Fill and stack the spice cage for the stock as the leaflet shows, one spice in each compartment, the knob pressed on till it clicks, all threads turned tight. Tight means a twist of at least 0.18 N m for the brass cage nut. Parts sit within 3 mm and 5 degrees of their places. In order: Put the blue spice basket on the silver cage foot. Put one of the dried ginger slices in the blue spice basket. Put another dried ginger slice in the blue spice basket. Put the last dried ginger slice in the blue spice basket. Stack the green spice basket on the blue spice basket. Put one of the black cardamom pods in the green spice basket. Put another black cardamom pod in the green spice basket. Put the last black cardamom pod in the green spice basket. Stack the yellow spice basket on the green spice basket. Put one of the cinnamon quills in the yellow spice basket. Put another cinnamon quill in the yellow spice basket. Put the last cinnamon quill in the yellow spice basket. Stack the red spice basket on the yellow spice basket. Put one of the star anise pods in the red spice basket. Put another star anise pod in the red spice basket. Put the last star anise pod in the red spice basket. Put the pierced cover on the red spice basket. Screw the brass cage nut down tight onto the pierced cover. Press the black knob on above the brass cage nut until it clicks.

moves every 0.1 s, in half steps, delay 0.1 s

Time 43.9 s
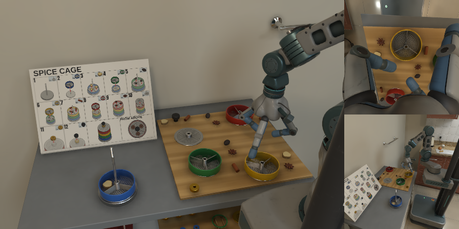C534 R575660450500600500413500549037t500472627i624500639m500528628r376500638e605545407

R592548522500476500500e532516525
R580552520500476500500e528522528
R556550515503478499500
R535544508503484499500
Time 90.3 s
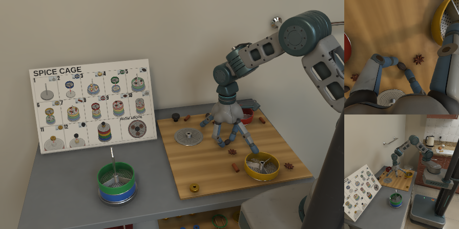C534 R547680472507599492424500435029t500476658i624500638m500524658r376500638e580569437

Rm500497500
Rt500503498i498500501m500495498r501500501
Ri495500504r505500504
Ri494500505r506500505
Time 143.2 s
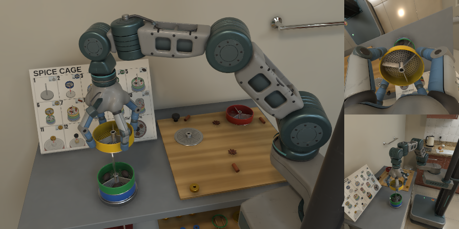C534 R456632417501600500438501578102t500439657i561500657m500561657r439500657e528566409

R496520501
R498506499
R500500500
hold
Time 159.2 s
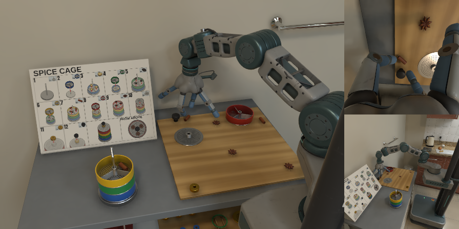C534 R512671511496600502451500413042t500469657i624500638m500530657r376500638e558586455

R498540499494498492500
R496544501496498492500
R499534502
R500520500
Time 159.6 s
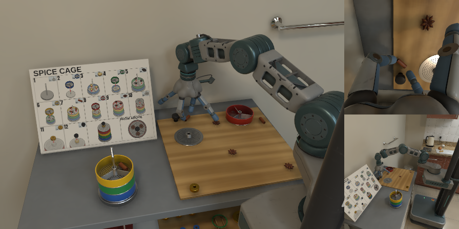C534 R512678511500600500452500413042t500469657i624500638m500530657r376500638e554592456

hold
hold
hold
R503498499
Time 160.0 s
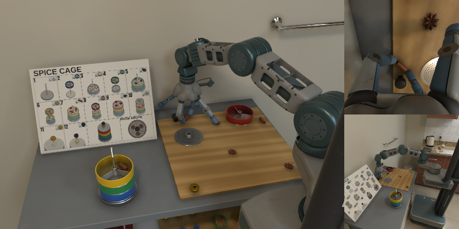C534 R512680511500600500451500413042t500469657i624500638m500530657r376500638e554592456

Rt500505500m500496500
hold
Rt500505500m500496500
Rt500505500m500495500
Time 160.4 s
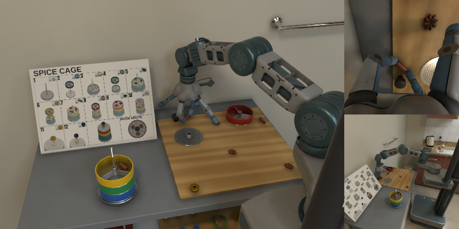C534 R512680511500600500451500413034t500474657i624500638m500527657r376500638e554592456

Rt500505500
Rt500505500m500495500
Rt500502499i499500501m500496498r502500501
Ri495500504r505500504
Ri494500506r505500505
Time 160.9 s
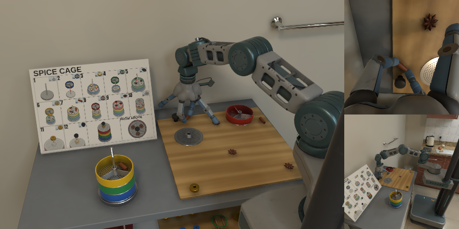C534 R512680511500600500451500413029t500477658i624500638m500525658r377500639e554592456

Ri493500505r503500503
Ri495500504m500497499r505500504
Rr503500502
Ri498500502
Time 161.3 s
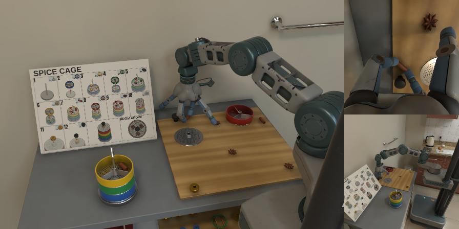C534 R512680511500600500451500413029t500477658i616500645m500525657r383500644e554592456

R500496500r503500502
R501478498
R502456494i500500499
R506428481500498500500i502500499e522458480
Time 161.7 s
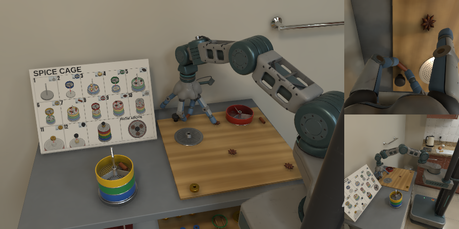C534 R512677510500600500451500413029t500477658i614500646m500525657r386500646e554591456

R509412465500496500500i500500499e529444470
R511408447i499500501
R510416432498496499500
R508424420
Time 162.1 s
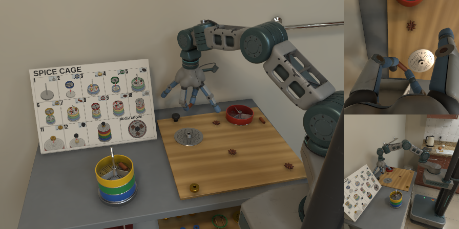C534 R514657500500600501454501411029t500477657i614500646m500525657r386500646e562575447

R506432413498496499500
R502440406498494499500i501500499
R497446402496494499500
R487450401496494499500
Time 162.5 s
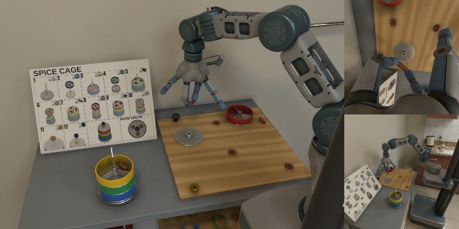C534 R515645483500600501456501410029t500477657i614500646m500525657r386500646e567565437

R479456400498494499500i499500501
R470462399498496499500
R464464399498496499500
R454468404498494499500i501500499
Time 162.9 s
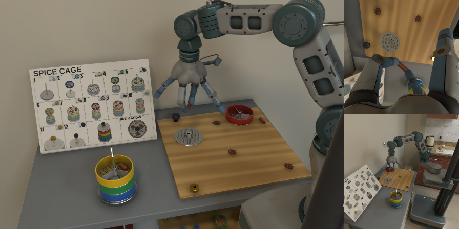C534 R509635459500600500460500408029t500477657i614500647m500525657r386500646e570556423

R444472408498492499500i503500498
R436478413497494501500e467504478
R429480417498494499500i500500499
R422484425498494499500i501500499
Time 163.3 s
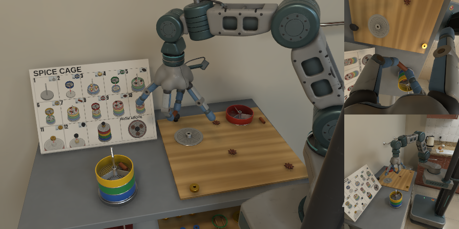C534 R498630442499600500463500407029t500477657i617500645m500525657r386500646e566555418

R413488431498494499500i499500500
R408494440497494501500i498500502
R406496447499494502500
R401500454499494502500
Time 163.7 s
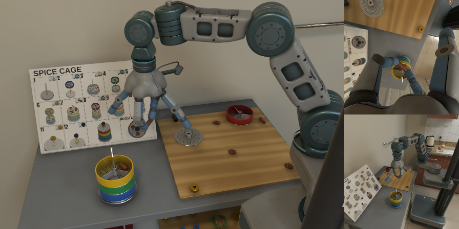C534 R476627427500600499468499405029t500477657i615500646m500525657r386500646e547560414

R397506461500494500500i502500499
R396516472500496500500i504500497
R402524478499496502500
R427532486499494502500
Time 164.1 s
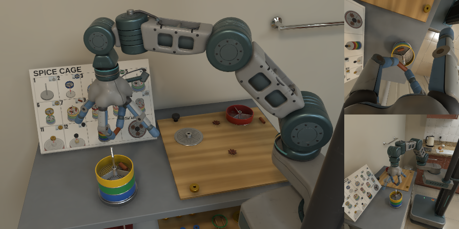C534 R455630420501600498472499404029t500477657i617500644m500525657r386500646e526568411

R455540496
R479558499
R494574500
R500586500e505534504
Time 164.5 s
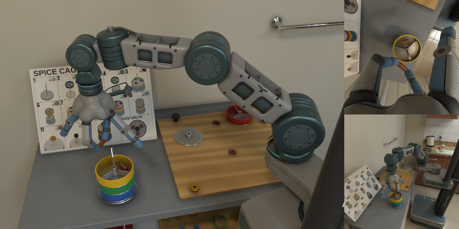C534 R448643419500600498473498404029t500477657i618500644m500525657r386500646e519575411

R502586501e501534504
R501570503
R500548500
R500524500
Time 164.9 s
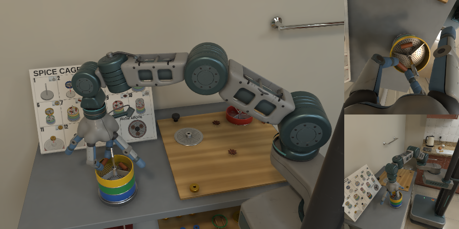C534 R448658419500600498473498404029t500477657i618500644m500525657r386500646e519580412

hold
hold
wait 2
R503500499m500498499
Rt500501500m500499500
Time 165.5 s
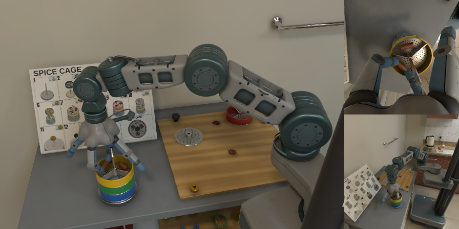C534 R448659419500600498473498404029t500477657i618500644m500525657r386500646e519581411

Rt500499500m500501500
Rt500496500m500503500
hold
Rt500497500r499500499
